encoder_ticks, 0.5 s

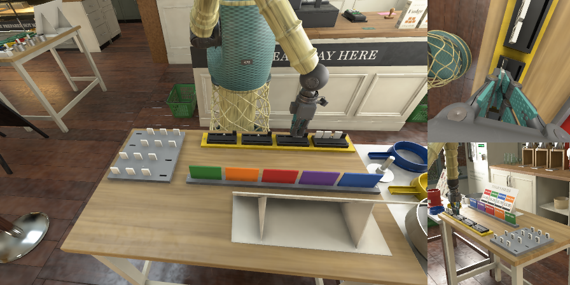R joints 136 -8 39 105 -34 -40 159, 623 151 856, 0 0 -100, 99 -13 0, 5. Torso joints 543. Base. Camera 1239 -171 1408, -72 -2 -69, 2 100 -6
3592,1959,2487,3243,1658,1594,3856,5,543,0,0,2048

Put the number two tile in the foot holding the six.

3594,1960,2488,3243,1659,1593,3854,20,543,0,0,2048
